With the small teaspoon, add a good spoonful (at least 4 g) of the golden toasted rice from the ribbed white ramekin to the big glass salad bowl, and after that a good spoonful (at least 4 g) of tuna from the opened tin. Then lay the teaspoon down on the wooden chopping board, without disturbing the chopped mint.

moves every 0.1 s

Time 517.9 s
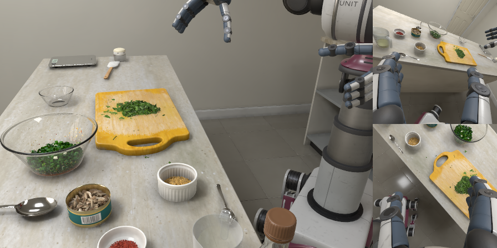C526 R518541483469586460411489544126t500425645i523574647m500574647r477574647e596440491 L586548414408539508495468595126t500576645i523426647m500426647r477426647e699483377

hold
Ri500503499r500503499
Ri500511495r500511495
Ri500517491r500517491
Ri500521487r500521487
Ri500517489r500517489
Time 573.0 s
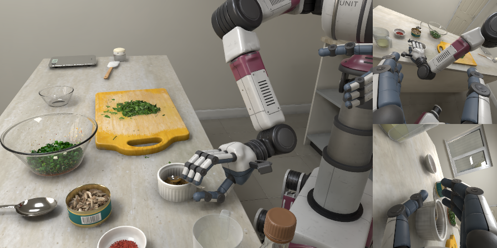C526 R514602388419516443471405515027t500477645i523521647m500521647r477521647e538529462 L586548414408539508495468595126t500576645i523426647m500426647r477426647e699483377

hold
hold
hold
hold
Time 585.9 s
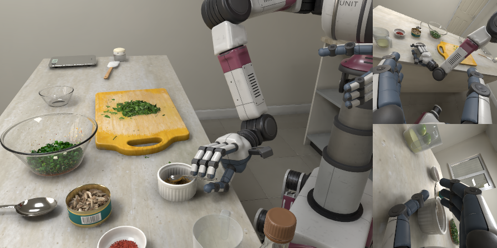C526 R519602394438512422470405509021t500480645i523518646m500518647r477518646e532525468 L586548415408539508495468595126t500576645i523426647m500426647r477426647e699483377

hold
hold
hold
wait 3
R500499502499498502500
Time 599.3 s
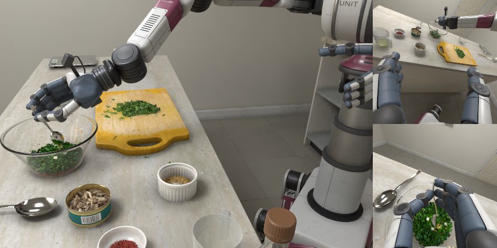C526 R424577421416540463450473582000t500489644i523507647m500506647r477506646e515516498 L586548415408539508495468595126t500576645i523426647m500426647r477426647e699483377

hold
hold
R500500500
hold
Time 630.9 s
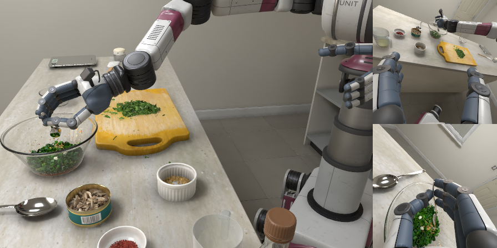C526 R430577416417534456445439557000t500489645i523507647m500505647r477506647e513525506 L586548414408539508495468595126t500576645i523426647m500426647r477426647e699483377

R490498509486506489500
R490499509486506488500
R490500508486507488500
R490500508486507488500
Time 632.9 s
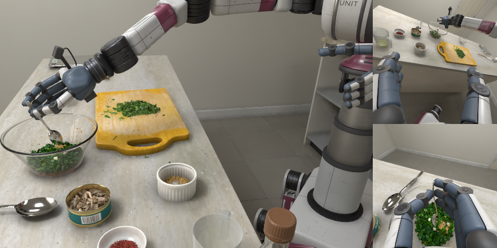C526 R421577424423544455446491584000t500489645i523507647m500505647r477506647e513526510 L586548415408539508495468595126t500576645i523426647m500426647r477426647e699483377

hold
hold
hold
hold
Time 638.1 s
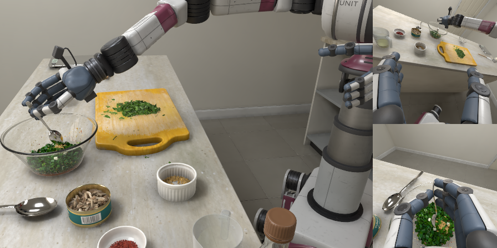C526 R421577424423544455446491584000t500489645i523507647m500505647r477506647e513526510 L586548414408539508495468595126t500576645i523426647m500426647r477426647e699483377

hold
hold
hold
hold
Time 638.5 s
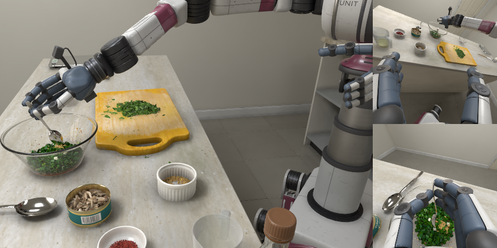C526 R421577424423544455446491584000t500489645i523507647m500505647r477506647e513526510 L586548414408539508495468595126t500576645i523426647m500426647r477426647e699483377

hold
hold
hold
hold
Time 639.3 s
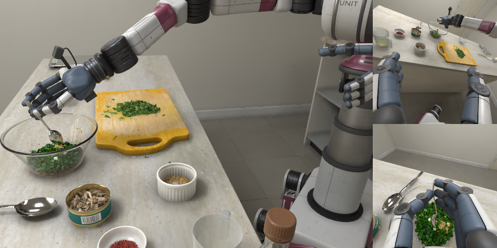C526 R421577424423544455446491584000t500489645i523507647m500505647r477506647e513526510 L586548414408539508495468595126t500576645i523426647m500426647r477426647e699483377

hold
hold
hold
hold
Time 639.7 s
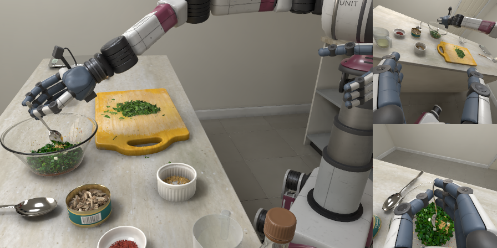C526 R421577424423544455446491584000t500489645i523507647m500505647r477506647e513526510 L586548414408539508495468595126t500576645i523426647m500426647r477426647e699483377

hold
hold
hold
hold
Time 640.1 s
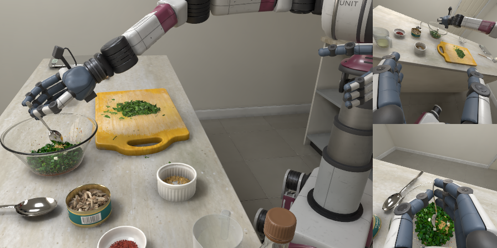C526 R421577424423544455446491584000t500489645i523507647m500505647r477506647e513526510 L586548414408539508495468595126t500576645i523426647m500426647r477426647e699483377

hold
hold
hold
hold
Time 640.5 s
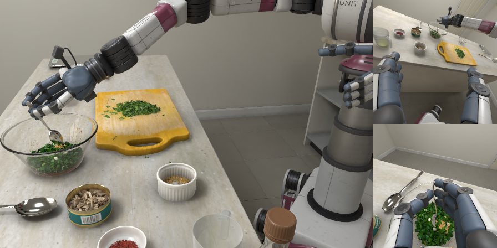C526 R421577424423544455446491584000t500489645i523507647m500505647r477506647e513526510 L586548414408539508495468595126t500576645i523426647m500426647r477426647e699483377

hold
hold
hold
hold
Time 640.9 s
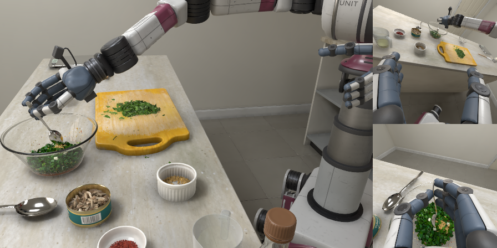C526 R421577424423544455446491584000t500489645i523507647m500505647r477506647e513526510 L586548414408539508495468595126t500576645i523426647m500426647r477426647e699483377

hold
hold
hold
hold
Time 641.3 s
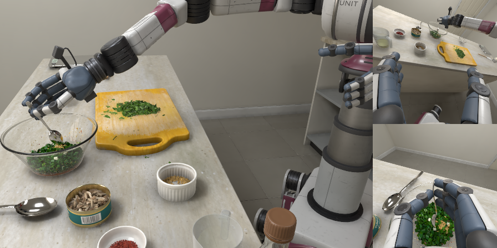C526 R421577424423544455446491584000t500489645i523507647m500505647r477506647e513526510 L586548414408539508495468595126t500576645i523426647m500426647r477426647e699483377

hold
hold
hold
hold
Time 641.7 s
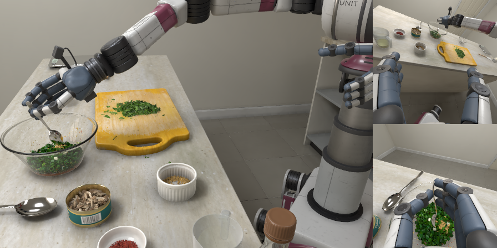C526 R421577424423544455446491584000t500489645i523507647m500505647r477506647e513526510 L586548414408539508495468595126t500576645i523426647m500426647r477426647e699483377

hold
hold
hold
hold
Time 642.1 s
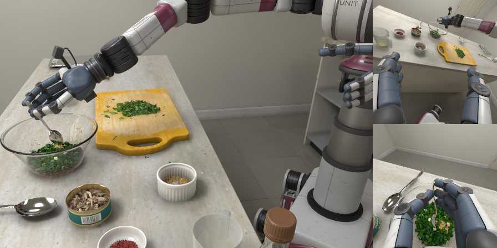C526 R421577424423544455446491584000t500489645i523507647m500505647r477506647e513526510 L586548414408539508495468595126t500576645i523426647m500426647r477426647e699483377

hold
hold
hold
hold
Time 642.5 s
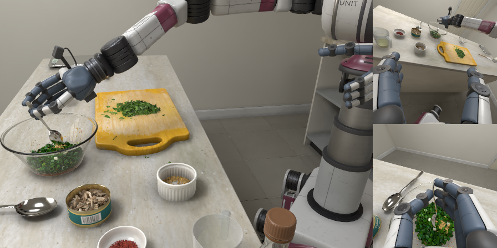C526 R421577424423544455446491584000t500489645i523507647m500505647r477506647e513526510 L586548414408539508495468595126t500576645i523426647m500426647r477426647e699483377

hold
hold
hold
hold
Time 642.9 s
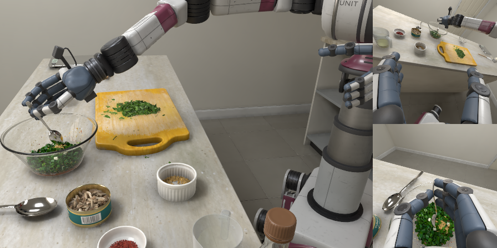C526 R421577424423544455446491584000t500489645i523507647m500505647r477506647e513526510 L586548414408539508495468595126t500576645i523426647m500426647r477426647e699483377

hold
hold
hold
hold
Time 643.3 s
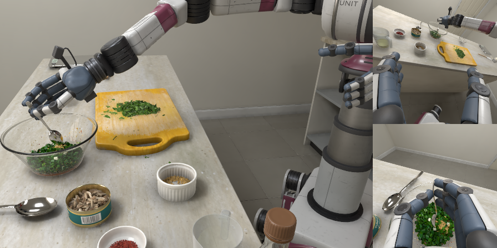C526 R421577424423544455446491584000t500489645i523507647m500505647r477506647e513526510 L586548414408539508495468595126t500576645i523426647m500426647r477426647e699483377

R507493499500497502500e498501511
R514484499501492505500
R521475499501488508500
R526469498501485509500
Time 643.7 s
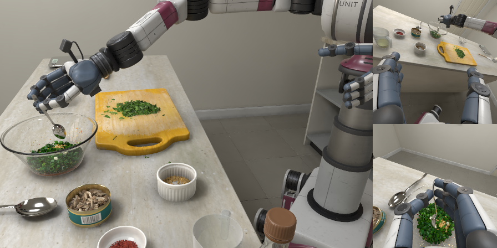C526 R426571423425540448439487578000t500489645i523507647m500505647r477506647e511524518 L586548414408539508495468595126t500576645i523426647m500426647r477426647e699483378

R528469497502484510500
R528472497502483510500m500499500r500496498
R529479497501483510500
R528486498501483510500
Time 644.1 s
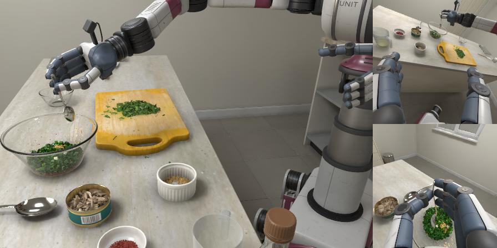C526 R438559422434531432425475562000t500489645i523507647m500506647r477506647e511521531 L586548414408539508495468595126t500576645i523426647m500426647r477426647e699483377

R528494498502483510500
R528500497502483510500
R528506497502483511500
R528509497502483511500
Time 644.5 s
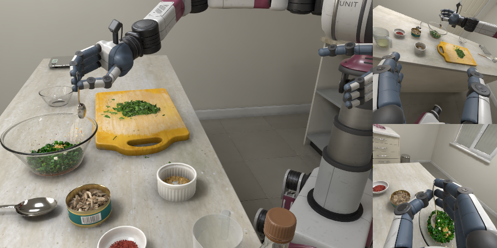C526 R451558421448524418418461542000t500489645i523507647m500506647r477506647e512524539 L586548414408539508495468595126t500576645i523426647m500426647r477426647e699483377

R528511497501483510500
R528512497501483510500
R527513497502483510500
R527512497502483510500
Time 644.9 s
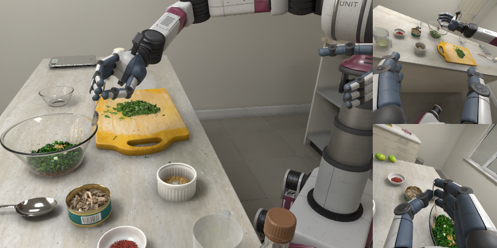C526 R463563419466520408417448520000t500489645i523507647m500506647r477506647e515534544 L586548414408539508495468595126t500576645i523426647m500426647r477426647e699483377

R528511496502483510500
R527511497501483511500
R527511497501483510500e506519501
R527512497501483510500e503510498
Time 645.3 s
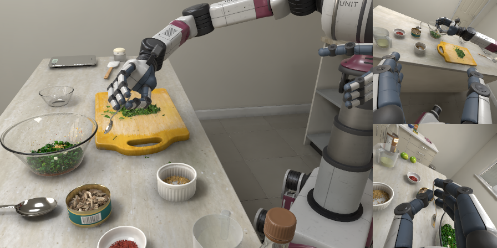C526 R475568418486519403423436498000t500489645i523507647m500506647r477506646e518544545 L586548415408539508495468595126t500576645i523426647m500426647r477426647e699483377

R527510496501483510500e500504496
R528511495502483510500e499501495
R528511495502484510500e498499494
R528510496502484510500
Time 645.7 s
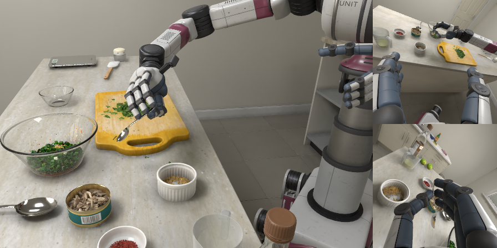C526 R488573416507521402436426480000t500489645i523507647m500506647r477506646e517545543 L586548414408539508495468595126t500576645i523426647m500426647r477426647e699483377

R527510497502483510500
R527509496502483510500
R528508495502483510500
R528507496502483510500
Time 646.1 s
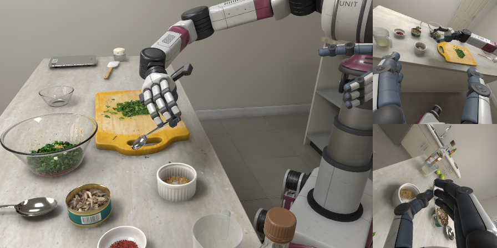C526 R500577415527526407455418464000t500489645i523507647m500506647r477506646e517546540 L586548414408539508495468595126t500576645i523426647m500426647r477426647e699483377

R527506496502483511500
R528506496502483511500
R528505495502484510500
R527506495502484509500
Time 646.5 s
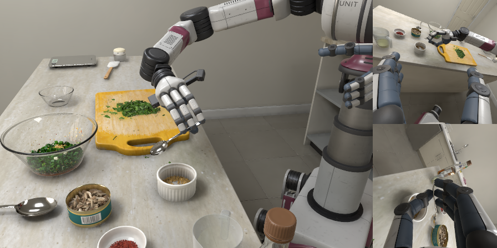C526 R512580413544533417478414454000t500489645i523507647m500506647r477506646e516546534 L586548414408539508495468595126t500576645i523426647m500426647r477426647e699483377

R523512496502486508500
R518518497501489507500i500496498m500498499r500497499
R510519499
R503516500e503510496
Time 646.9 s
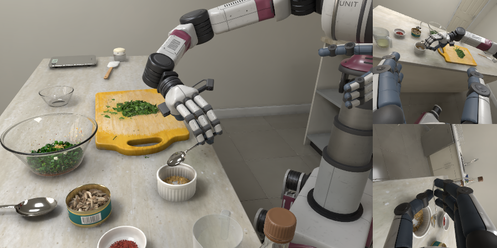C526 R520586412553539425494413451000t500489645i523507647m500505647r477506647e516548529 L586548414408539508495468595126t500576645i523426647m500426647r477426647e699483377

R500509500
hold
R500500500
hold
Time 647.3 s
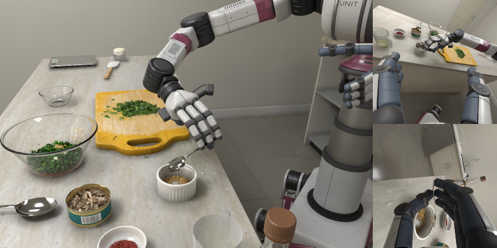C526 R520588412553539425494413451000t500489645i523507647m500505647r477506647e517549529 L586548414408539508495468595126t500576645i523426647m500426647r477426647e699483377

hold
hold
hold
hold
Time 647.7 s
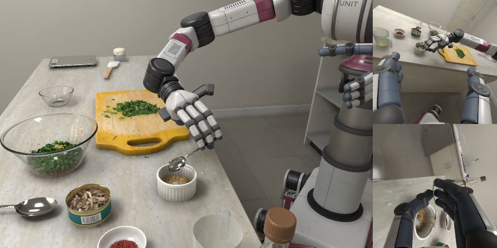C526 R520589412553539425494413450000t500489645i523507647m500505647r477506647e517549529 L586548414408539508495468595126t500576645i523426647m500426647r477426647e699483377

hold
hold
hold
hold
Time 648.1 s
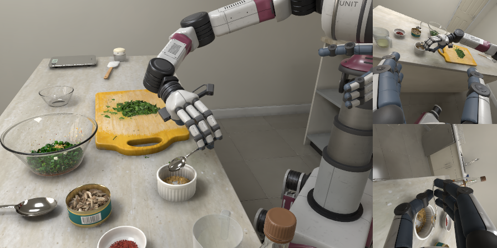C526 R520588412553539425494413450000t500489645i523507647m500505647r477506647e517549529 L586548414408539508495468595126t500576645i523426647m500426647r477426647e699483377

hold
hold
hold
hold
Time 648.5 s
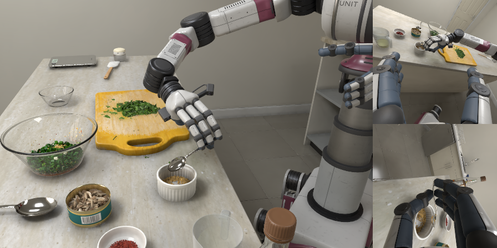C526 R520588412553539425494413451000t500489645i523507647m500505647r477506647e517549529 L586548414408539508495468595126t500576645i523426647m500426647r477426647e699483377

hold
hold
hold
hold
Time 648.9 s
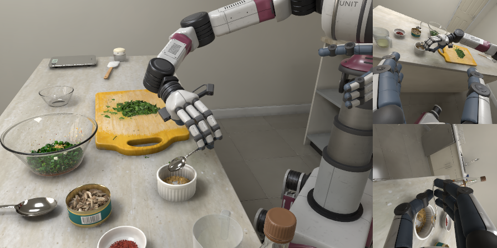C526 R520588412553539425494413451000t500489645i523507647m500505647r477506647e517549529 L586548414408539508495468595126t500576645i523426647m500426647r477426647e699483377

hold
hold
hold
hold
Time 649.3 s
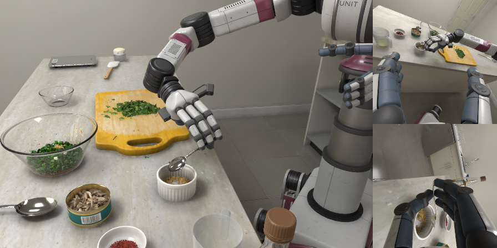C526 R520588412553539425494413451000t500489645i523507647m500505647r477506647e517549529 L586548414408539508495468595126t500576645i523426647m500426647r477426647e699483377

hold
hold
hold
hold
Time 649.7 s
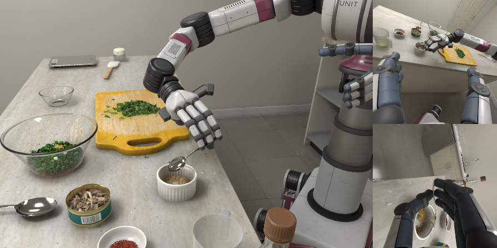C526 R520588412553539425494413451000t500489645i523507647m500505647r477506647e517549529 L586548414408539508495468595126t500576645i523426647m500426647r477426647e699483377

hold
R499501500504498501500
R498502500509496501500
R497502499513494500500
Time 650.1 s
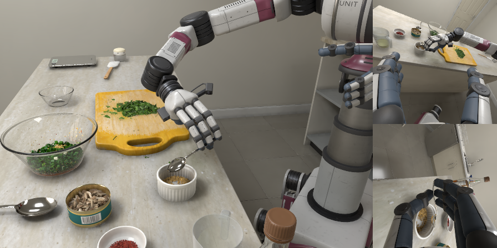C526 R520589412554542427495415447000t500489645i523507647m500505647r477506647e516548527 L586548415408539508495468595126t500576645i523426647m500426647r477426647e699483377

R496503499515492499500
R495504499517491499500
R496504499517490500500
R496506500516490500500
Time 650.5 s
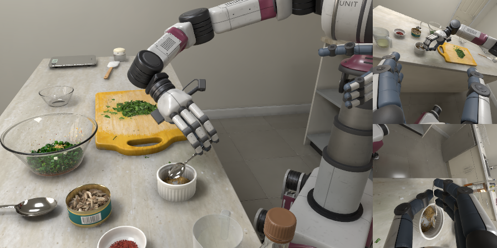C526 R518591412563558448503431427000t500489645i523507647m500505647r477506647e515544514 L586548415408539508495468595126t500576645i523426647m500426647r477426647e699483377

R494508503516491499500
R493507504515492497500
R493505503512493496500
R499505496505496501500
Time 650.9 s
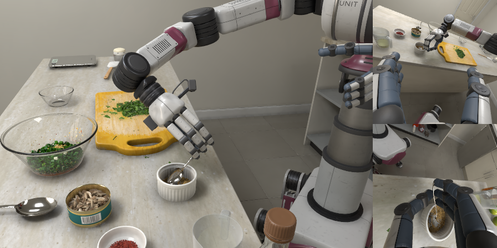C526 R516594414570563467509446416000t500489645i523507647m500505647r477506647e518541497 L586548415408539508494468595126t500576645i523426647m500426647r477426647e699483377

R505506488499499507500
R506504478
R504502471499500503500
R503501478
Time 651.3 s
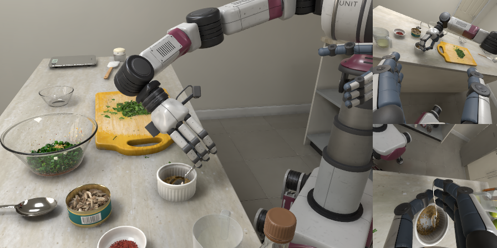C526 R517596406567568469514447416000t500489645i523507647m500505647r477506647e521541489 L586548415408539508494468595126t500576645i523426647m500426647r477426647e699483377

R501501491499501500500
R499501501494504499500
R500502503489507497500e491515532
R501503504487510496500
